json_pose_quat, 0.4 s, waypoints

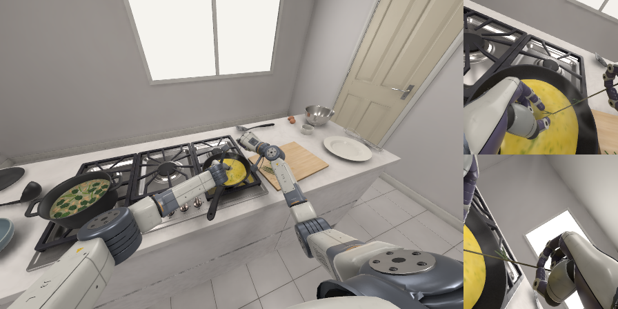R 741 -325 132, 77 0 -64, 56 50 66, 0, tips 16 36 106, 20 48 107, 6 45 63, -10 43 56, -22 42 51. L 663 -221 70, 27 -73 -63, -86 -48 18, 5, tips 15 -33 124, 15 -62 125, 7 -44 71, -10 -40 63, -22 -39 57. Base. Camera 130 -32 613, 72 -28 -63, -37 -93 0
{"right": {"position": [0.741, -0.325, 0.132], "rotation": [0.366, 0.452, 0.786, 0.211], "gripper": 0.000, "thumb": [0.016, 0.036, 0.106], "index": [0.020, 0.048, 0.107], "middle": [0.006, 0.045, 0.063], "ring": [-0.010, 0.043, 0.056], "little": [-0.022, 0.042, 0.051]}, "left": {"position": [0.663, -0.221, 0.070], "rotation": [0.283, 0.796, -0.427, 0.323], "gripper": 0.005, "thumb": [0.015, -0.033, 0.124], "index": [0.015, -0.062, 0.125], "middle": [0.007, -0.044, 0.071], "ring": [-0.010, -0.040, 0.063], "little": [-0.022, -0.039, 0.057]}, "base": [0.000, 0.000, 0.000]}

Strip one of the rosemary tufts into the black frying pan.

{"right": {"thumb": [0.018, 0.041, 0.103], "index": [0.021, 0.043, 0.103], "middle": [0.007, 0.045, 0.063], "little": [-0.021, 0.041, 0.051]}, "left": {"position": [0.653, -0.205, 0.063], "rotation": [0.243, 0.819, -0.439, 0.279], "gripper": 0.002, "thumb": [0.015, -0.035, 0.124], "index": [0.015, -0.061, 0.124], "middle": [0.006, -0.044, 0.071], "little": [-0.021, -0.039, 0.058]}}
